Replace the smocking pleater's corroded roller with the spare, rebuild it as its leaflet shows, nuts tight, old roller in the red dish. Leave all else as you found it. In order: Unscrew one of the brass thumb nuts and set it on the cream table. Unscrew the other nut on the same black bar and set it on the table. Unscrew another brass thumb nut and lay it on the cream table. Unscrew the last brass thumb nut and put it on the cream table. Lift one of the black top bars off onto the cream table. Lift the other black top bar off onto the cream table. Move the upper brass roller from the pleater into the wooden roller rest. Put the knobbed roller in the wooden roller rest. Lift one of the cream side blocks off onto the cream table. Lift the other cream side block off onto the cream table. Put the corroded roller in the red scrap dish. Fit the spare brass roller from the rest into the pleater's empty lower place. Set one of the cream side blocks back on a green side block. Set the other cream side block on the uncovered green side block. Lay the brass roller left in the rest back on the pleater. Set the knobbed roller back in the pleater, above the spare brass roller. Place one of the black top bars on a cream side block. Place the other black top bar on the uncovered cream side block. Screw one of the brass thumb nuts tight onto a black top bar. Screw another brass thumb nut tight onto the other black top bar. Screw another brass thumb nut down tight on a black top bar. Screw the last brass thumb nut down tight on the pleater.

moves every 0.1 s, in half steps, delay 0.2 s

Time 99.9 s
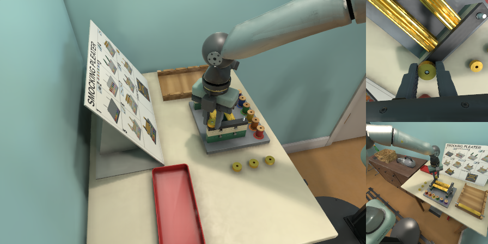C545 R519633376500600500598500481025e595532351

R500500500500382500500
R500500500500382500500
R500500500500382500500
R500500500500382500500
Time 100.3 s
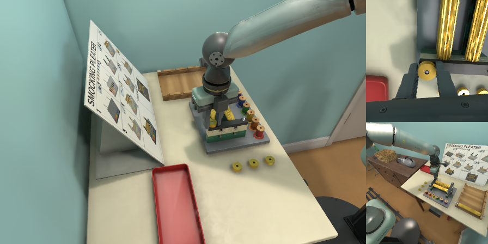C545 R519633376500600500583500556025e596531358

R500500500500382500500e505500539
R500500500500382500500
R500500500500382500500
R500500500500382500500
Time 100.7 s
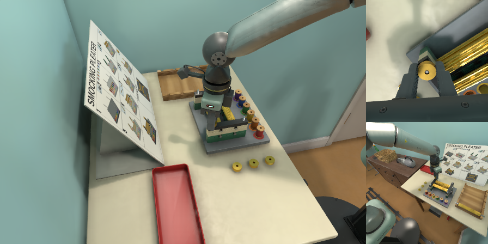C545 R519633376500600500497500600025e598531366

R500498500500382500500
R500498500500384500500
R500498500500382500500
R500498500500382500500
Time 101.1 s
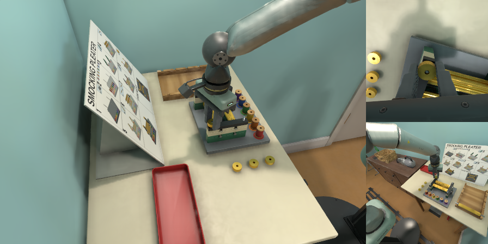C545 R519633376500600500420500560025e599532373

R500498500500382500500
R500498500500382500500
R500498500500382500500
R500498500500382500500
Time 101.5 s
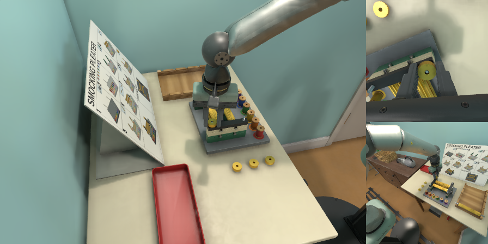C545 R519633376500600500401500485025e599533380

R500498500500384500500
R500498500500382500500
R500498500500390500500e503516540
R500498500500432500500
